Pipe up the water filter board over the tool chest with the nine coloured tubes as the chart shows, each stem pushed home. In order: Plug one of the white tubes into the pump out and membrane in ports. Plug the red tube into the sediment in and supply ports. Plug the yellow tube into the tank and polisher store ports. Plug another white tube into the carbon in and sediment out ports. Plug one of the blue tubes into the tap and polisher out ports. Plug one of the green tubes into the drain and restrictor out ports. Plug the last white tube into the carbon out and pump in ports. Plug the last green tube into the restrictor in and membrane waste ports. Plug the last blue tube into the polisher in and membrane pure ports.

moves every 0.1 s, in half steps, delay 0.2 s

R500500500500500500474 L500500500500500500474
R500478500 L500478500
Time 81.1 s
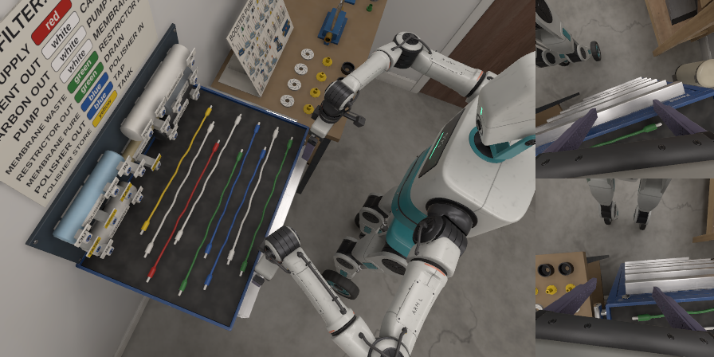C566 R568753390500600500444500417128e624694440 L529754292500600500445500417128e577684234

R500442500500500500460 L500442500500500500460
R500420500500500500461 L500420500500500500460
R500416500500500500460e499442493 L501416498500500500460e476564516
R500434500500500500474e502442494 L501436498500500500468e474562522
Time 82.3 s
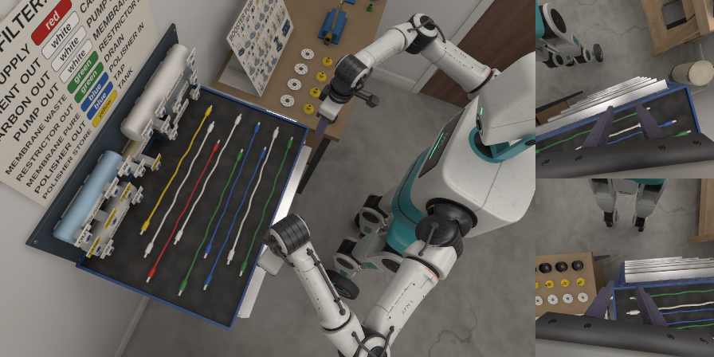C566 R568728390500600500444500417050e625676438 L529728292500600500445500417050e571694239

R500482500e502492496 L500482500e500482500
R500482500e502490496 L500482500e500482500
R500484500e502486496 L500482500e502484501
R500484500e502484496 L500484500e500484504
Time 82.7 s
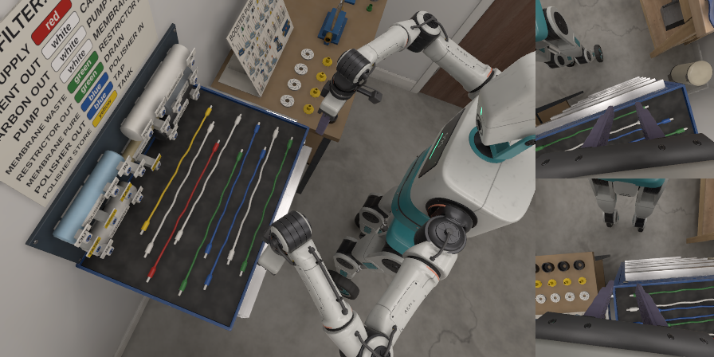C566 R568724390500600500444500417050e625673437 L529724292500600500445500417050e571690239

R500484500e504482495 L500484500e499482502
R500484500e504480495 L500482500e500482500
R500482500e504482495 L500480500e502480501
R500482500e502484494 L500482500e502480501
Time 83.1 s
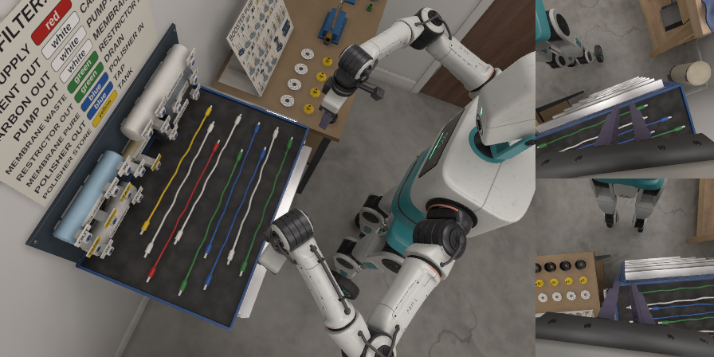C566 R568721390500600500444500417024e626670436 L529721292500600500445500417024e571686239

R500484500 L500484500e502484501
R500486500 L500486500e498486504
R500492500 L500492500e499492502
hold
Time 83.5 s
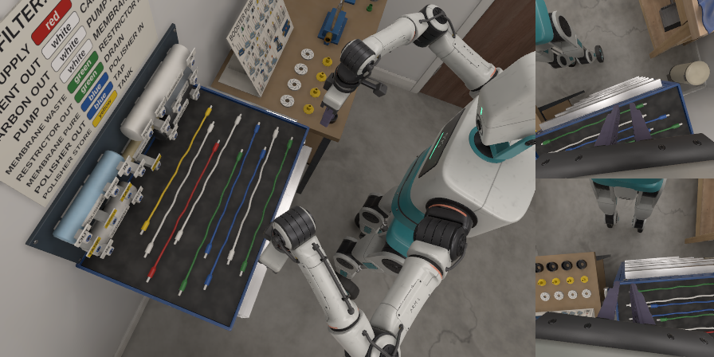C566 R568717390500600500444500417024e626666435 L529717292500600500445500417024e572682239

L500500500
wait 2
R501500498498500499500
R499502491494500500500
R501506481488498502500
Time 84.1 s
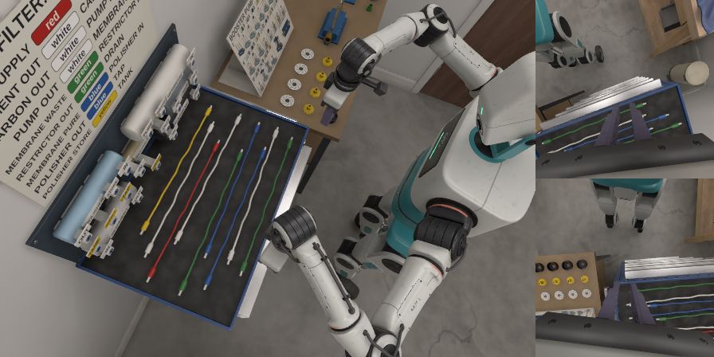C566 R568716390500600500444500417024e626666435 L529716292500600500445500417024e572681239

R502506470484498502500e506504511
R503506462480498502500e508502512
R505504452473498502500e508508516
R508502445467500501500e509510521
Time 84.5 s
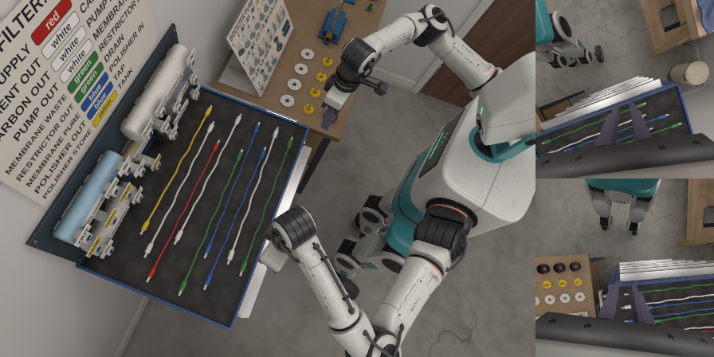C566 R568717386499600492445493417024e627667437 L529716292500600500445500417024e572681239

R509496437462500502500e512514524
R512490429458502502500e513518527
R515480424452504500500e516520530
R515468422449508498500e520524534
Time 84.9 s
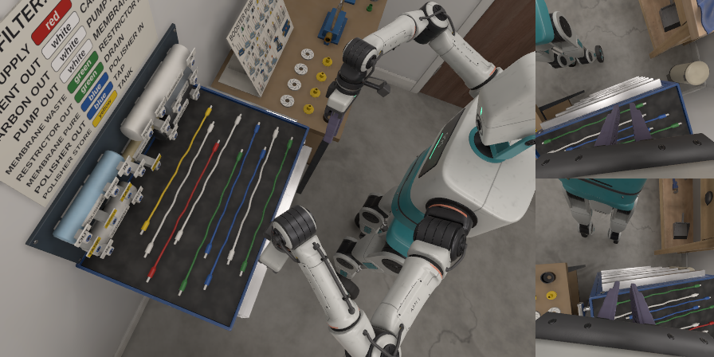C566 R570717374498595469446472421024e629669441 L529716292500600500445500417024e572682239

R517456423445512497500e522524535
R515442428441514495500e524526536
R512428436438518492500e528528538
R506418448436522488500e530528536
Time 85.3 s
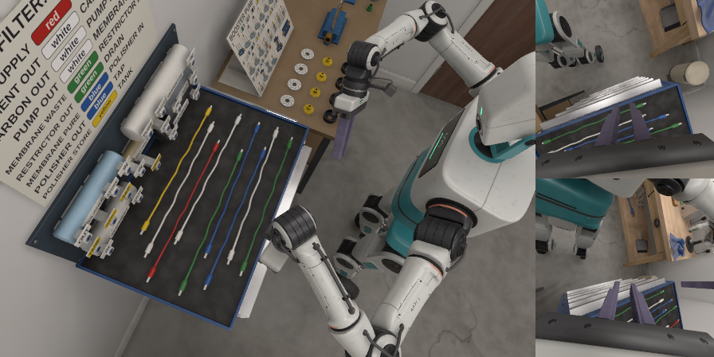C566 R573710357495576436441446440024e633673448 L529716292500600500445500417024e572681239

R500412463434526486500e534534538
R490408483436530482500e535534536 L500498500
R480406502438534478500e534528532
R465408522440540477500e537524531
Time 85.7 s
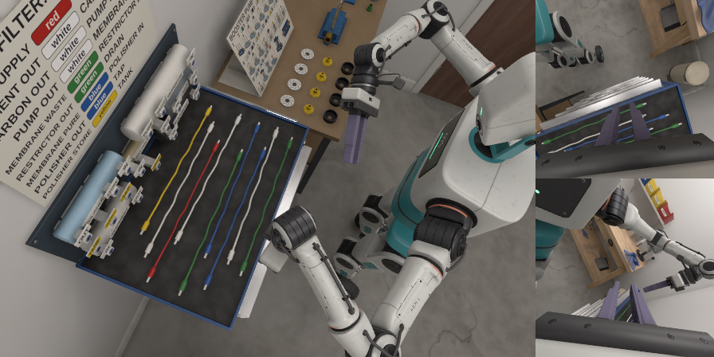C566 R575693345486539409429432482024e639679456 L529716292500600500445500417024e572682239

R453414541445544477500e538520529
R440420560450546479500e534510523
R433430576456550482500e533502520
R433442589460552481500
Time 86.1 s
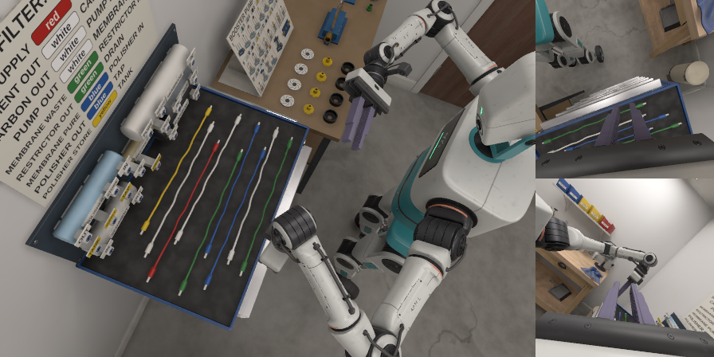C566 R568673349461501408421448533024e648684463 L529716292500600500445500417024e572681239

R439458600464552478500e529492514
R446478610469552476500e531494515
R454500615471554475500
R465518620475554472500e528492512
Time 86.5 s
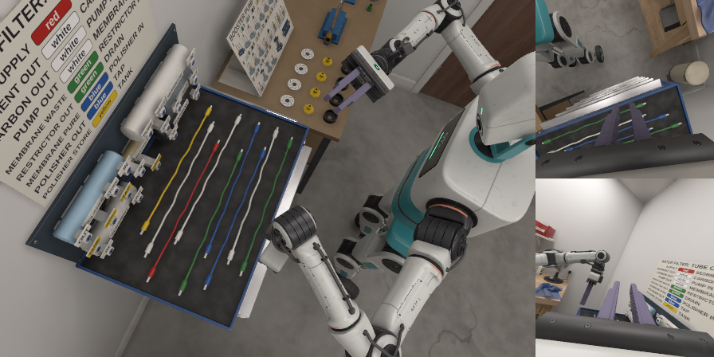C566 R553660369428484432436477573024e655683466 L529716292500600500445500417024e572681239

R480532620478552469500e527486509
R495546617483550469500e527488509
R509558612485546468500e528496510
R523566605488544467500e528496510
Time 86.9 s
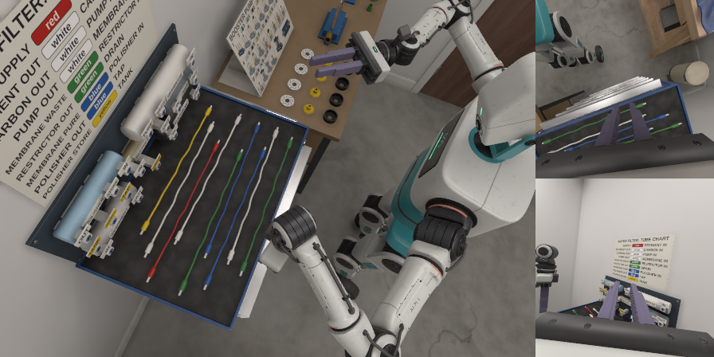C566 R546663395405493469469504595024e661681469 L529716292500600500445500417024e572681239

R535570597492542466500e524490506
R545570588495540465500e520490504
R553568581497538466500e518490503
R559564572499534467500e518490503
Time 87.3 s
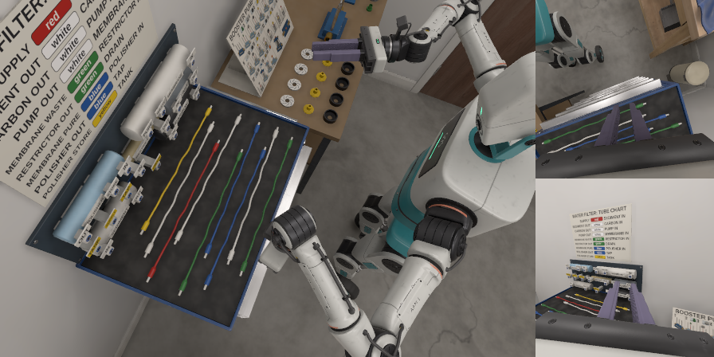C566 R551677418401516502505516599024e668680471 L529716292500600500445500417024e572681239

R563560563498530469500e516494502
R562554554499526471500e514496502
R561546547502524475500e511494500
R557538539503522477500e510494502
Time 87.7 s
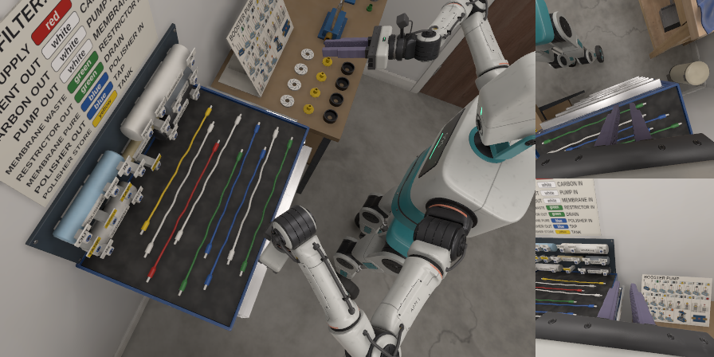C566 R564692435412539526534514593024e672679472 L529716292500600500445500417024e572681239

R552532532502518479500e508496501
R545526527501514481500e508496501
R537518520502510486500e506498500
R527512513502508490500
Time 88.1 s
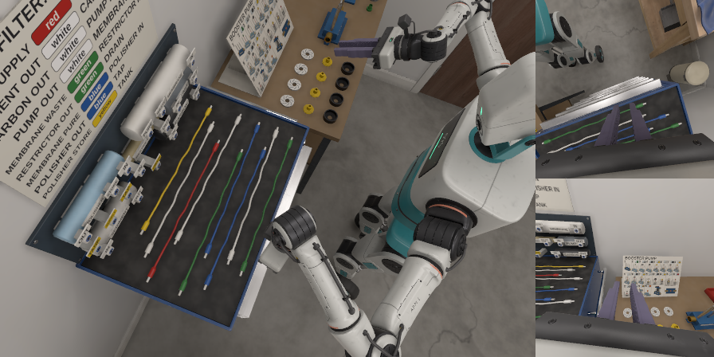C566 R577701444425553540550505587024e676678473 L529716292500600500445500417024e572682239

R516510509500506494500
hold
hold
R500500500
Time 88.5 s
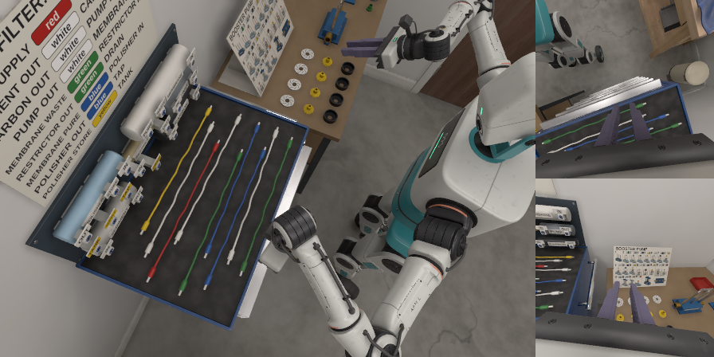C566 R583704447432559545555500583024e677678473 L529716292500600500445500417024e572681239

hold
L497500503497506501500
L491498507495516507500
L486496514494526510500
L483494519490536513500
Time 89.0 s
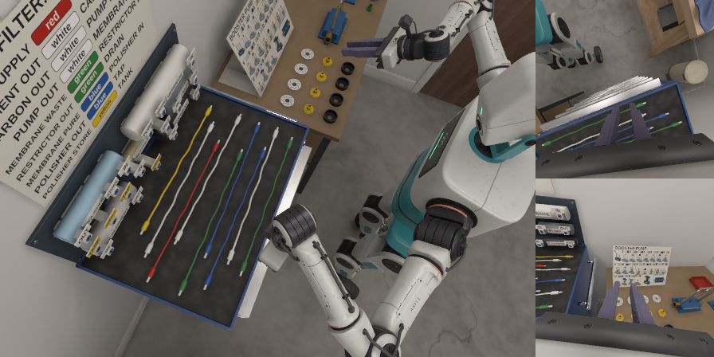C566 R583704447433559545556500583024e677678473 L528716292499600499442498419024e571681240

L478492526487546516500
L472490536483556521500
L471488544480566522500e478486526
L472486556477574523500
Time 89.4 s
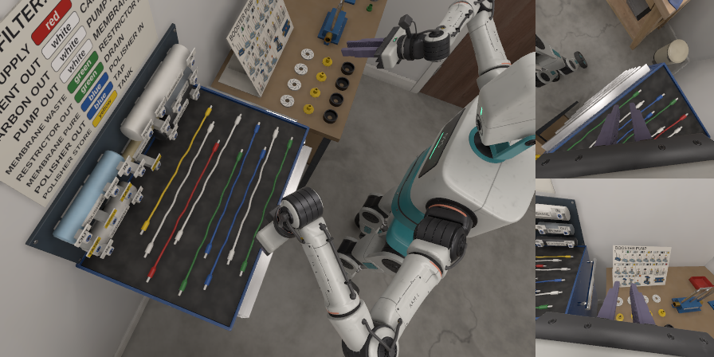C566 R583704447433559545556500583024e677678473 L524714297486599492421484441024e569678242

L473488565473580523500
L477486577468586524500e473484539
L483486588467590523500e470494542
R500500500 L490488598464594524500e471494544
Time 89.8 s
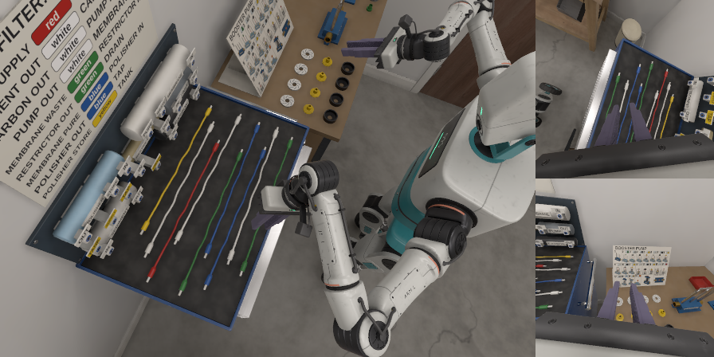C566 R583704447433559545556500583024e677678473 L518711311463592488407463499024e564673249

L497488605463594526500e473496545
L508488610463592526500e473502545
L518488612463590526500e473508545
L528490609465586527500e476508542
